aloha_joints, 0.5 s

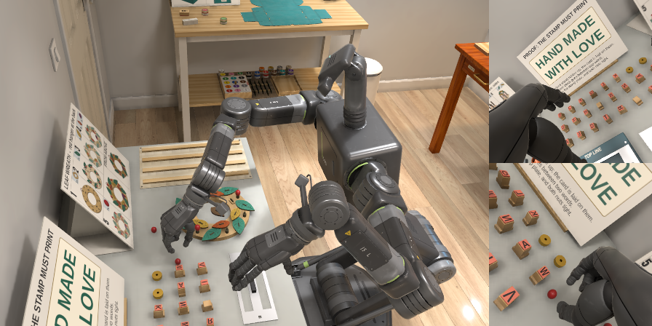R joints 105 -8 -93 64 66 -64 54, 587 183 885, 2 1 -100, 91 42 2, 15, tips 15 26 124, 15 68 125, 6 43 74, -10 41 66, -22 39 59. L joints 118 82 -61 97 88 -99 14, 425 481 1108, 2 0 -100, -100 0 -2, 96, tips 15 12 123, 21 -106 124, 4 -106 125, -13 -107 122, -28 -104 102. Torso joints 182. Base. Camera 597 1098 1898, -16 -77 -62, -98 17 3
[2.062, 1.434, -1.073, 1.693, 1.543, -1.732, 0.245, 1.00, 0.015, 0.012, 0.123, 0.021, -0.106, 0.124, 0.004, -0.106, 0.125, -0.013, -0.107, 0.122, -0.028, -0.104, 0.102, 1.824, -0.134, -1.615, 1.114, 1.152, -1.120, 0.941, 0.16, 0.015, 0.026, 0.124, 0.015, 0.068, 0.125, 0.006, 0.043, 0.074, -0.010, 0.041, 0.066, -0.022, 0.039, 0.059, 0.182, 0.000, 0.000, 0.000]

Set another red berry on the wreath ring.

[2.063, 1.434, -1.073, 1.693, 1.544, -1.733, 0.246, 1.00, 0.015, 0.012, 0.123, 0.021, -0.106, 0.124, 0.004, -0.106, 0.125, -0.013, -0.107, 0.122, -0.028, -0.104, 0.102, 1.783, -0.169, -1.628, 1.061, 1.107, -1.100, 0.963, 0.16, 0.015, 0.026, 0.124, 0.015, 0.068, 0.125, 0.006, 0.043, 0.074, -0.010, 0.041, 0.066, -0.021, 0.039, 0.059, 0.182, 0.000, 0.000, 0.000]
